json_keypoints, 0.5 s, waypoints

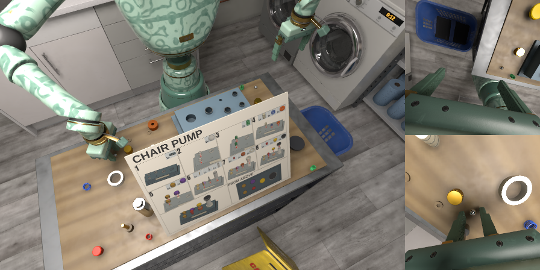R 420 -407 32, 0 0 -100, 85 -52 0, 30. L 380 306 152, 0 0 -100, 0 -100 0, 110. Base. Camera 850 -250 729, -45 19 -87, 43 90 -3
{"right": {"points": [420.3, -406.4, 152.2, 399.2, -394.0, 32.1, 441.6, -419.8, 32.3]}, "left": {"points": [379.8, 306.3, 271.5, 379.8, 240.7, 151.8, 379.9, 370.7, 151.2]}, "base": [0.0, 0.0, 0.000]}

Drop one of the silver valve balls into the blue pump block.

{"right": {"points": [421.0, -406.5, 139.8, 399.9, -394.1, 19.7, 442.3, -419.9, 19.8]}}
